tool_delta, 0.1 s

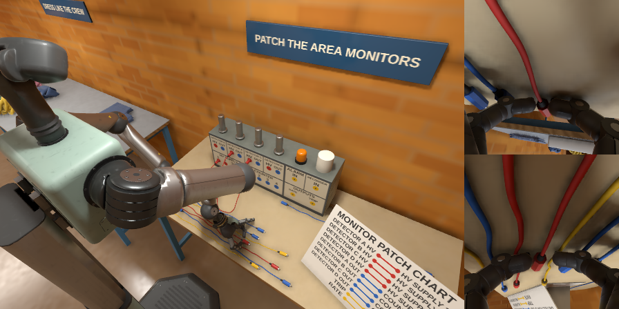R -44 1067 582, 55 82 -16, 36 -6 93, 21, tips 0 -19 129, 23 104 127, 0 19 130, -23 102 129. L -508 1066 923, -29 81 51, -79 10 -61, 13, tips 0 17 128, 23 -100 131, 0 -14 129, -23 -99 132. Base. Camera 1071, -6 68 73, 100 9 0

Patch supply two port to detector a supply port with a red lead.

R502501504501499498496t500504500i500499501m500499500r500499501 L501499504498500501495t500498500i500498497m500503501r500496496 B500500500
